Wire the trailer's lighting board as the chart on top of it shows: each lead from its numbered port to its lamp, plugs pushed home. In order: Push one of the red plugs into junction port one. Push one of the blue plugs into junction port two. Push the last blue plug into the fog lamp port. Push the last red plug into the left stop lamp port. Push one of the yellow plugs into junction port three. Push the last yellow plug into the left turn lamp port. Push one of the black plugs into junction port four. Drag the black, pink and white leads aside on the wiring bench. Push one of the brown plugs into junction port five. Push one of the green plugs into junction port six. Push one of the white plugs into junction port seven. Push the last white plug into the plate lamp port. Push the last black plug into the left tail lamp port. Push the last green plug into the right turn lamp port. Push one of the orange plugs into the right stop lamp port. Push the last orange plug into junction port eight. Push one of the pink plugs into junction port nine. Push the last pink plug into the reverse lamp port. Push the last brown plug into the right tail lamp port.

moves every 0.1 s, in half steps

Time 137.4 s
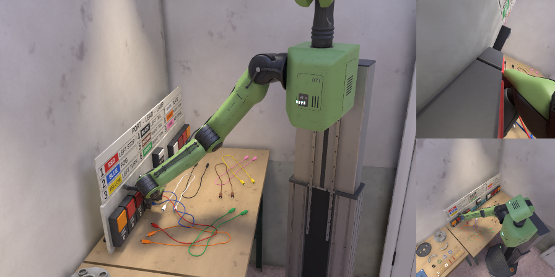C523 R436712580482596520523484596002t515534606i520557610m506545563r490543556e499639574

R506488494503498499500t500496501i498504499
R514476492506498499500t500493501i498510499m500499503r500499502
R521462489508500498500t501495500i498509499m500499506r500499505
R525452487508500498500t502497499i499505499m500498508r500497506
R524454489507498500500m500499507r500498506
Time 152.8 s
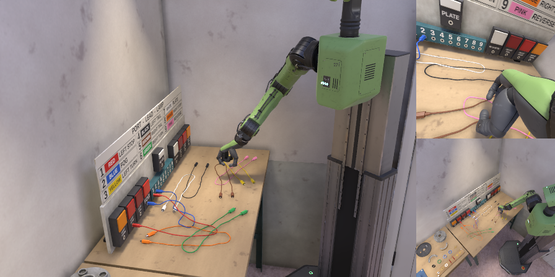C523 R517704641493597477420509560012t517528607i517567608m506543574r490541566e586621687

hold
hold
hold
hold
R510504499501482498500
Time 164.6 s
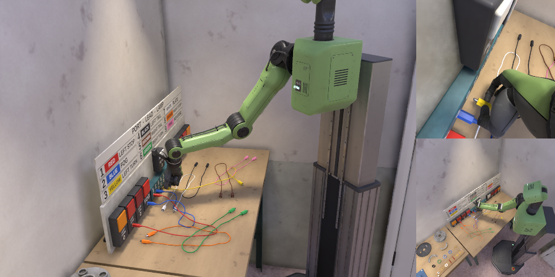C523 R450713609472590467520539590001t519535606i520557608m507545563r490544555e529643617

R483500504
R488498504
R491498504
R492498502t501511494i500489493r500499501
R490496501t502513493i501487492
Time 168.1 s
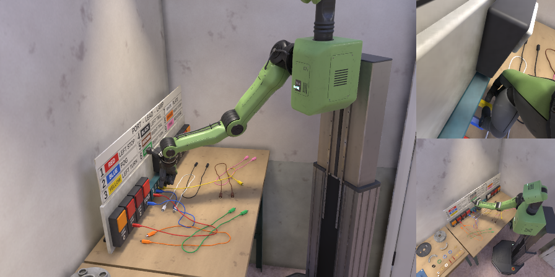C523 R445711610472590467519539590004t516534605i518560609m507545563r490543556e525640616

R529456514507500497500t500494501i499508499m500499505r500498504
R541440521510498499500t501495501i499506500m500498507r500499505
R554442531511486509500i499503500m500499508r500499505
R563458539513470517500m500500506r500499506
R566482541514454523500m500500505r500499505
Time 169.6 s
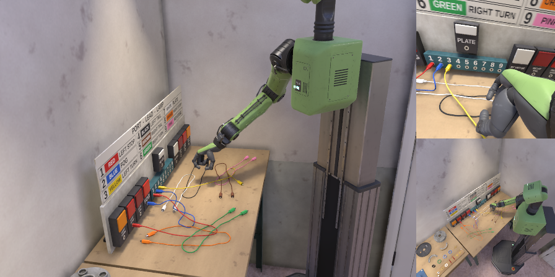C523 R489704635484591462411503546012t517527606i517567608m507543574r490540566e575624676

R508500503500492500500
hold
hold
hold
hold
B498500504
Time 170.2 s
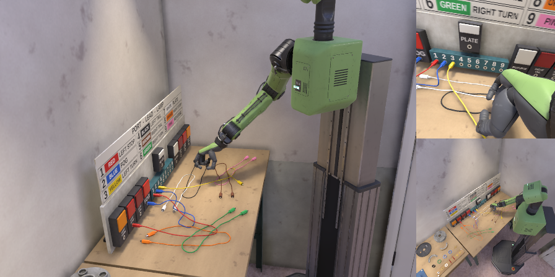C523 R490704636485591462409503542012t517527606i517567608m507543574r490540566e575622677

B493500515
B485500530
R501498498 B478499545
B472499557
R502498497 B468498564
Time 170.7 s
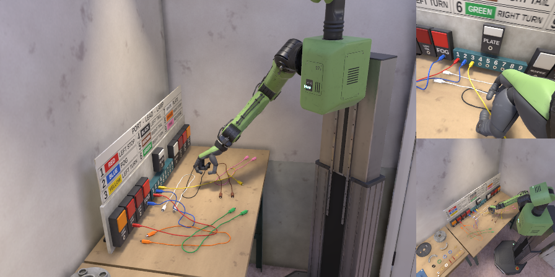C523 R492704621491591460404503528012t517527606i517567608m507543574r490540566e570623676

R501500498500500500500 B467498568
B467498567
B469498562
B473499554
B480499542
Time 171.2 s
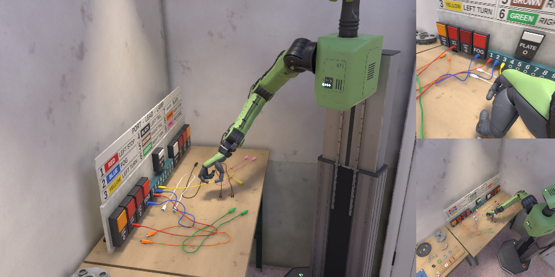C523 R500704602500591459400502505012t517527606i517567608m507543574r490540566e562623673

B487499528
R498502499 B494500513
R497502501
hold
hold
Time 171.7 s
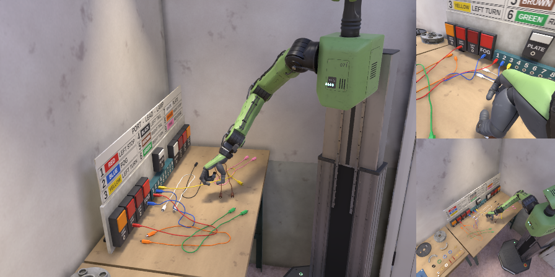C523 R500704599502591459400503501012t517527606i517567608m507543574r490540566e560623672

hold
R514502516502482501500
R528504534503462502500
R544506554503446502500
R556508568504436500500
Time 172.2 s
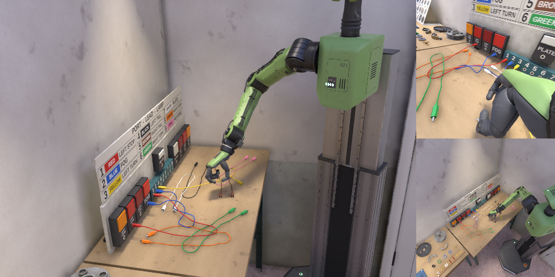C523 R508705608513592464405502470012t517527606i517567608m507543574r490540566e557614677

R561508580501436498500
R563508587498442496500
R560512592495458497500
R555516593494474499500
R543522581496492500500
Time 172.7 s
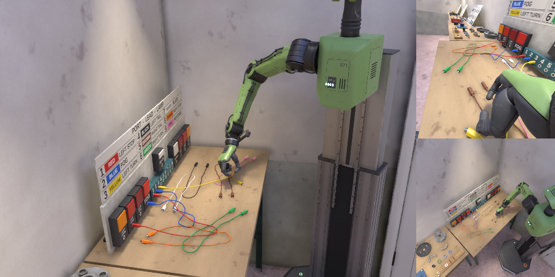C523 R524709632527591469424501435012t517527606i517567608m507543574r490540566e557603682

R531528564499506502500
R518530539501510503500
R507526519502510504500
R501516506503506502500
R499506502
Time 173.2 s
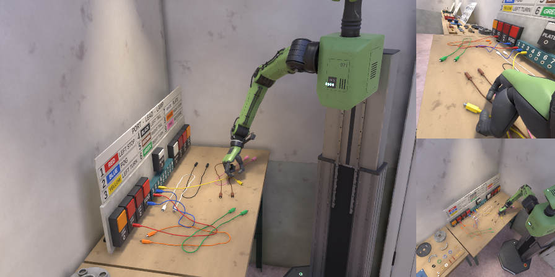C523 R528716640523592468420500440012t517527606i517567608m507543574r490540566e565608683

hold
hold
R505504492499500502500
R511508486
R514510481501502503500
R513514480502502504500
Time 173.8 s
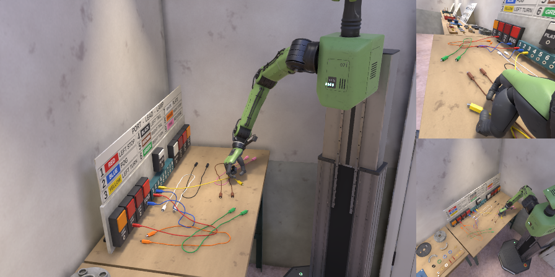C523 R529717638521592468419498441012t517527606i517567608m507543574r490540566e568610683

R511520483503504507500
R507524488504506505500
R505522496505508503500
R501520498503506502500
R498516499502504504500
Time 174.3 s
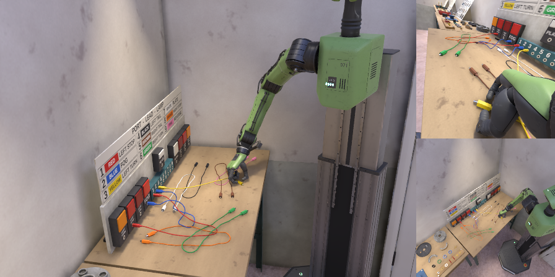C523 R531723635515594470416497446012t517527606i517567608m507543574r490540566e574616681

R500510500
R500504500502502501500
hold
R500502500
hold
Rt500503501i501495500
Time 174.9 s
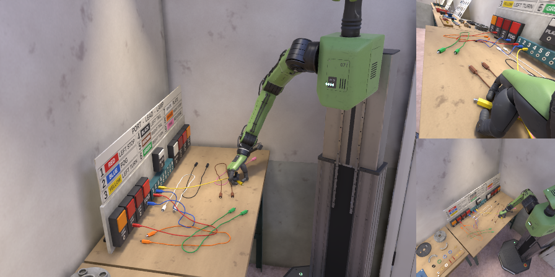C523 R531724635514595471416497447012t518528606i517567608m507543574r490540566e575617680

R500504500t500504501
Ri501495500
Ri501495500
R497504498i500495500
Rt499502501i500495500
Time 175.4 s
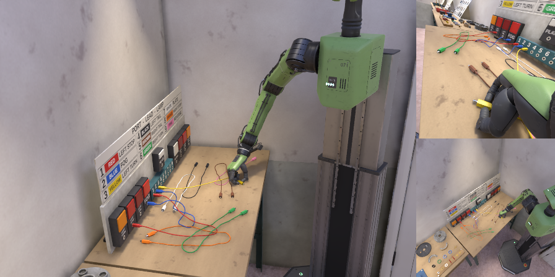C523 R531724635514595471415496447004t518531605i518558608m507543574r490540566e575617680

Rt499503501i500495500
Rt499500501i500497500
Rt500502500i501498499
R500498500t500504498i501495496m500500497r500500497
R500492500498498499500t500507497i502493495
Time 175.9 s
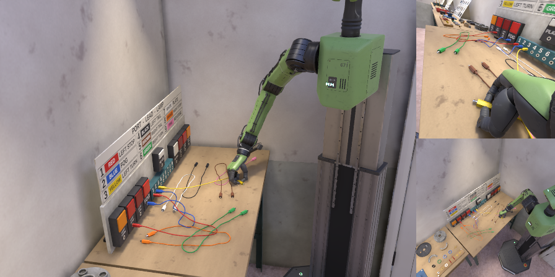C523 R531724635515595471416497446001t519533606i519556607m507543573r490540564e574617680

R500480500495494497500t500505498i501494497m500500497r500500497
R500470500493492496500t499501499i500497499m500500497r500500497
R501466498492490495500i500498499m500500497
R500466500492488495500m500500497r500500497
R500470500492488495500t500501499m500500497r500501498
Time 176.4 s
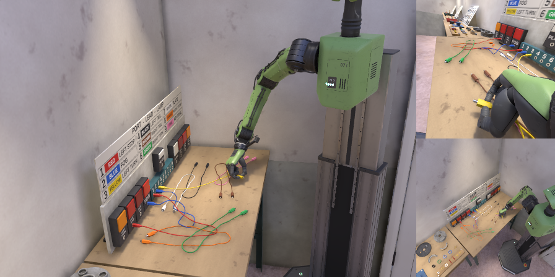C523 R531716635522592467421497439002t518533606i519557608m507543568r490540560e569611683

R501476498493492496500m500500497r500501498
R503486499498496496500
hold
R500498500
hold
hold
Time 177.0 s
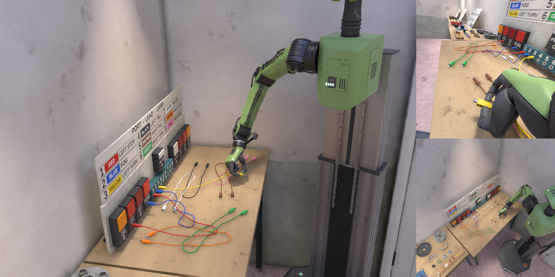C523 R531714635525591466423497437002t518533606i519557608m507543566r490541558e566608684

hold
B503500498
B512500494
B525500489
R496500495500500500500 B538499484
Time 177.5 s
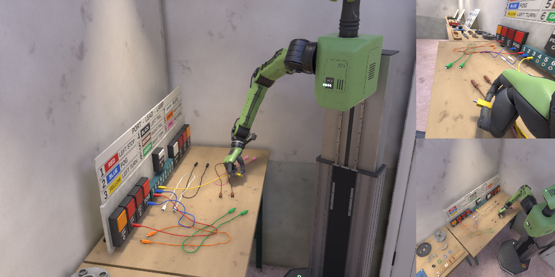C523 R528713632523591465421496439002t518533606i519557608m507543566r490541558e564608680

B549499479
R498502496 B556499477
B560499475
B562498473
B560498474
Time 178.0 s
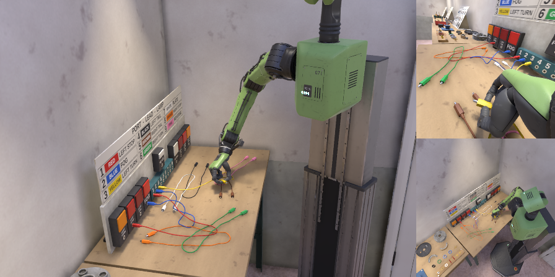C523 R510714618520591463416497447002t518533606i519557608m507543566r490541558e551608664

B555499478
B548499482
B538499484
R503498502 B526500489
B512500496
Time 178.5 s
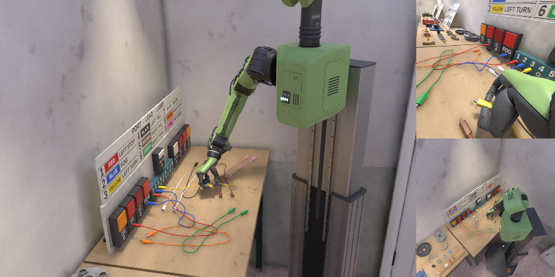C523 R496714610518591462413497451002t518533606i519557608m507543566r490541558e540608652

hold
hold
hold
hold
hold
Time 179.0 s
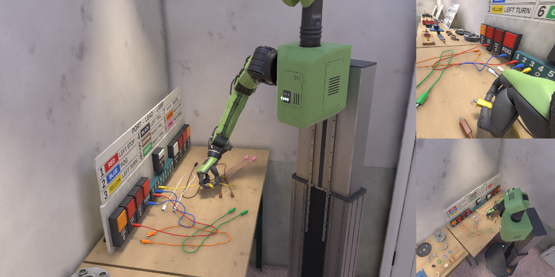C523 R497714610518591462413497451002t518533606i519557608m507543566r490541558e540608652

hold
hold
R490486478495500497500t501503498i500497499m500501500r500501500
R476472452489500495500t501506497i501494498
R462460429485500493500t501508495i501492496m500501499r500501499
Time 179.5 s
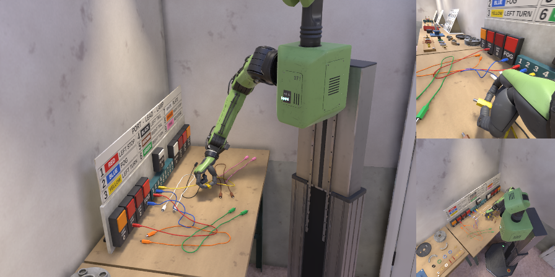C523 R494710603520588457412496452001t519534605i519557608m507544565r490542558e537607652

R453452414484502492500m500501498r500501498
R450450407482506491500t501511495i502488495
R451450408481512493500t501512494i503487494
R450452407481518493500t501514492i503485492m500500499
R448456406480526490500t501517490i504483489r500500499
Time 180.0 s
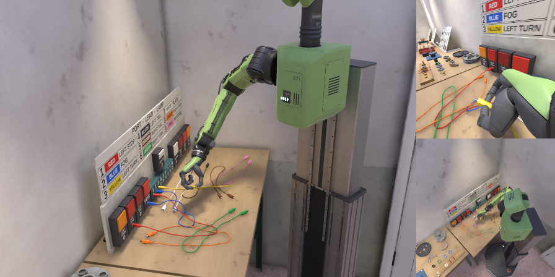C523 R480696577521577440407496463001t519535605i519556608m507545563r490543556e528607650

R445462407478540486500t501519489i504482488
R444468408476550485500t502521487i505480486
R447476415474558481500
R451484420473562476500
R456492427474564474500t502520487
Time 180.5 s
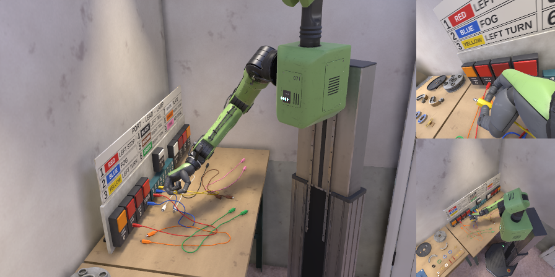C523 R464688553496558419402512513000t519535605i519556608m507545563r490543556e534625640

R457498433474562470500
R458502436474560467500
R459506437476560463500
R461512438481558459500
R463516439482556458500
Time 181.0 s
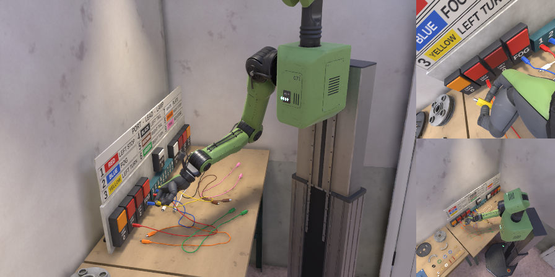C523 R452689535466546418433549555000t519535605i519556608m507545563r490543556e540647614

R465522443485556453500
R466532445491554450500
R466542448497550448500
R468552454502548447500
R468558464511544448500
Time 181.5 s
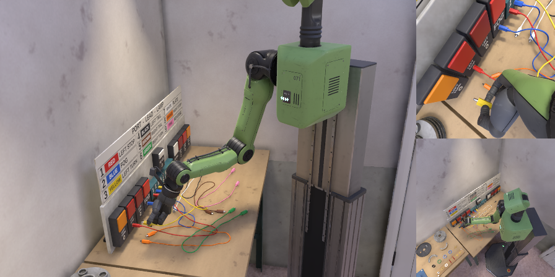C523 R443701522454562436495570571000t519535605i519556608m507545563r490543556e528654580

R468560473515538453500
R465552485515528465500
R462540497511518479500
R462526507508508491500
R466514512t502521487i505478484
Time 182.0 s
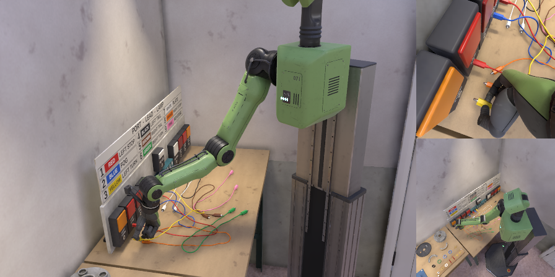C523 R433713520460578452525560576000t519535605i519556608m507545563r490543556e509646561

R478506510502500501500
Rt501518490i504481487
Rt500514493i503484491m500501499r500501499
Rt500510496i502488494
Rt501510495m500500499
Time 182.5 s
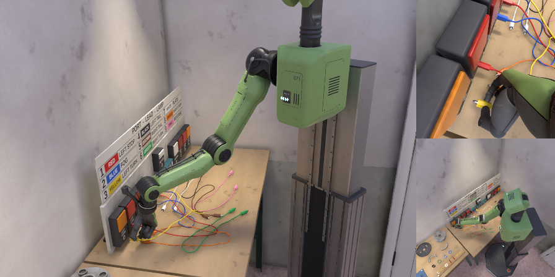C523 R431713521459578452524560576001t517534606i520556609m507546562r490544555e507644560

hold
hold
hold
hold
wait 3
Rt503511494m500500501r500499501
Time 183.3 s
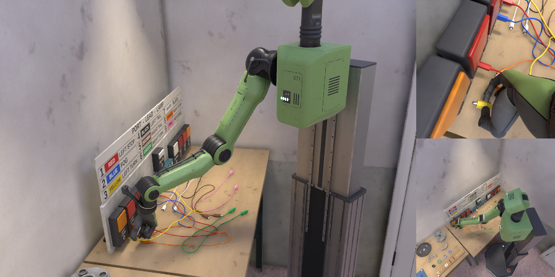C523 R431713521459578452524560576001t517534606i522555609m507545562r490544555e507644560

R500500500501502498500
R498500499500510496500
R494500499503516492500
R493500500505518489500
R496500500504518490500
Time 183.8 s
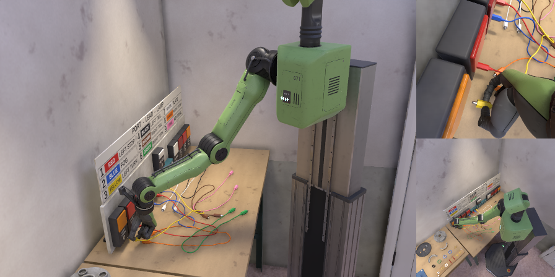C523 R430714521459581458535557575001t518534606i522555609m507545563r490543556e503641556

Rt504512494
R500498500501504498500
hold
hold
hold
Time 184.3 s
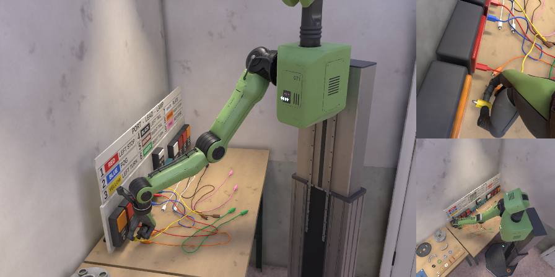C523 R430713521459582461540555573001t519534606i522555609m507545563r490543556e501639555

hold
R500500500
hold
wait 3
R499500502501494498500
R497502501501490498500
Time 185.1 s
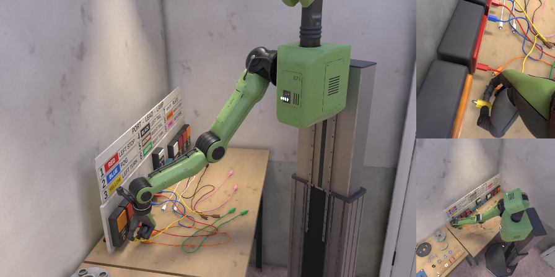C523 R430714521460583460539555574001t519534606i522555609m507545563r490543556e501639555

R492502502501494498500
R489500503
R487498501
R490498501500500500500
R493500503
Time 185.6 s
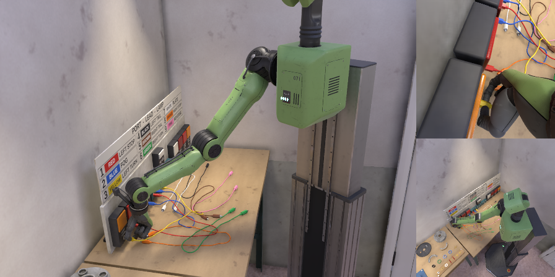C523 R428714521462583460537554576001t519534606i522555609m507545563r490543556e498636553

R493500503
R492498502t504514493i500486491
R492498502500500500500t505516491i501484489
R492498502t506518490i502482488
R491498504t506520488i504482488
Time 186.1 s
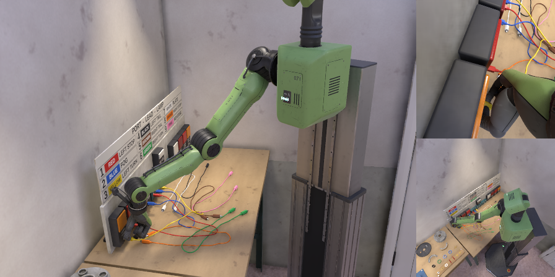C523 R427713522462583460537554576001t518534606i519555609m507545563r490543556e497635553

R489498503t502521487i505479485
R486498503t502522486i505479484
R485500505
R485500502
hold
